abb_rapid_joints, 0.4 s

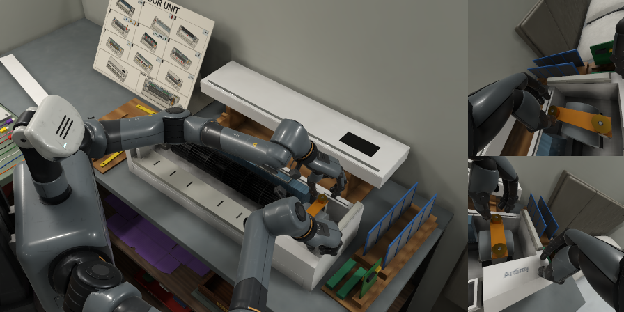R joints 64 71 -60 119 54 -73 83, 614 -164 146, 3 17 -99, 97 -23 -1, 4, tips 17 31 124, 25 61 125, 6 44 75, -13 40 67. L joints 73 28 -53 81 47 -77 45, 699 -19 162, 2 1 -100, -96 28 -2, 34, tips 17 -21 124, 26 -72 125, 6 -72 125, -13 -40 67. Torso joints 554. Base. Camera 173 -793 1165, 24 68 -69, 94 -33 0
T_ROB_R: MoveAbsJ [63.8,70.5,-60.0,118.8,54.4,-72.8,83.3], vmax, fine, tool0;
T_ROB_R: g_MoveTo 4.5;
T_ROB_R: Set_thumb [16.8,31.4,123.5];
T_ROB_R: Set_index [24.8,61.0,124.7];
T_ROB_R: Set_middle [5.6,43.9,75.1];
T_ROB_R: Set_ring [-13.1,40.3,66.6];
T_ROB_L: MoveAbsJ [72.8,28.2,-53.0,80.8,47.2,-76.9,44.5], vmax, fine, tool0;
T_ROB_L: g_MoveTo 34.4;
T_ROB_L: Set_thumb [16.9,-21.4,123.6];
T_ROB_L: Set_index [25.8,-72.4,124.9];
T_ROB_L: Set_middle [5.6,-72.2,124.8];
T_ROB_L: Set_ring [-13.1,-40.0,66.8];
Set_torso [553.7];
Set_base [0.0,0.0,0.0];

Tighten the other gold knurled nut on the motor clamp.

T_ROB_R: MoveAbsJ [63.3,70.2,-60.5,118.6,53.7,-72.4,83.6], vmax, fine, tool0;
T_ROB_R: g_MoveTo 5.3;
T_ROB_R: Set_thumb [17.7,31.3,124.4];
T_ROB_R: Set_index [24.6,61.6,125.1];
T_ROB_R: Set_ring [-13.1,40.1,67.2];
T_ROB_L: MoveAbsJ [71.3,27.9,-53.8,80.5,46.0,-75.5,44.7], vmax, fine, tool0;
T_ROB_L: g_MoveTo 34.5;
T_ROB_L: Set_index [26.1,-72.1,124.4];
T_ROB_L: Set_ring [-13.0,-39.3,67.3];
Set_base [0.1,0.0,0.0];
